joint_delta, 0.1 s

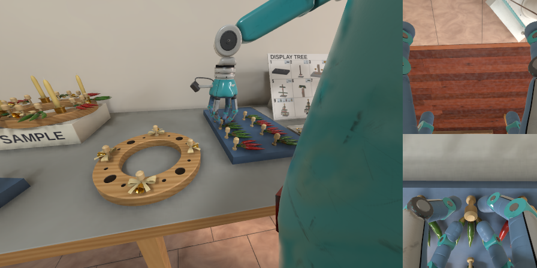R joints 68 100 -87 122 91 -63 123, 334 -450 64, -1 1 -100, 5 -100 -1, 27, tips 0 -21 124, 20 0 124, 0 20 124, -20 0 123. L joints 130 99 -98 125 -55 98 -39, 303 347 339, 0 0 -100, 0 -100 0, 126, tips 0 73 123, 73 0 123, 0 -73 123, -73 0 123. Torso joints 416. Base. Head -53 29. Camera 132 -72 235, 53 -70 -48, -80 -61 0

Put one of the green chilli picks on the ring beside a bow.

R532494454499491515506489t500506500i494500500m500494500r506500500 L500500500501500500500500 B500500500
